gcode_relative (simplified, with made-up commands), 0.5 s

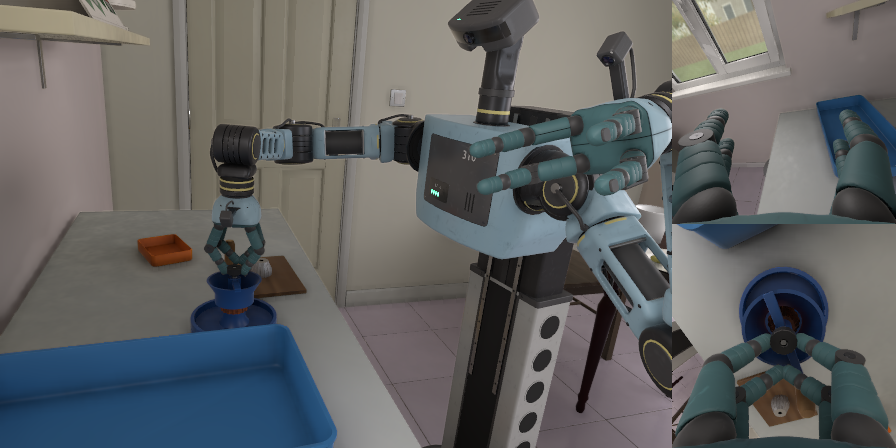R 528 -91 127, 0 0 -100, 89 -46 0, 19, tips 19 -18 130, 19 17 131, -19 4 126, -19 -6 126. L 413 439 423, 97 0 -22, -6 -96 -26, 112, tips 19 66 131, 19 -66 131, -19 -66 131, -19 66 131. Base. Camera 757 735 495, -44 -84 -31, -89 44 7

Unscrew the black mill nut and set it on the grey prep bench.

T1 G91 G1 X19.3 Y6.2 Z1.1 A0.1 B-0.3 C64.5 S4.2
T1 M100 (thumb) 0.3 -2.8 2.8
T1 M100 (index) 0.0 3.8 3.9
T1 M100 (middle) 0.0 3.9 3.9
T1 M100 (ring) 0.0 -3.8 3.8
